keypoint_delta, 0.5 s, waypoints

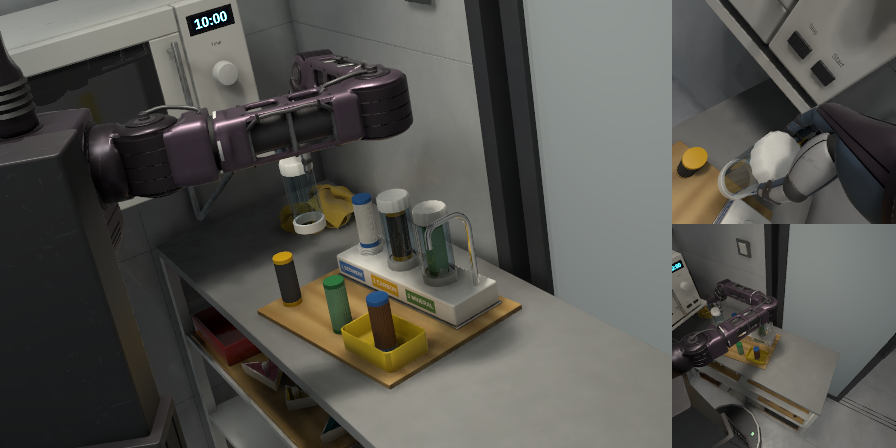R -182 590 1594, 0 100 0, -64 0 77, 50, tips 13 7 105, 17 71 105, 3 70 105, -11 64 102, -24 66 92. Base. Camera 845, -8 41 91, 98 18 0

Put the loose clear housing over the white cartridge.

R581450518492500512507499487t501514498i500491499m500495499r500500500l500501500 B500500500
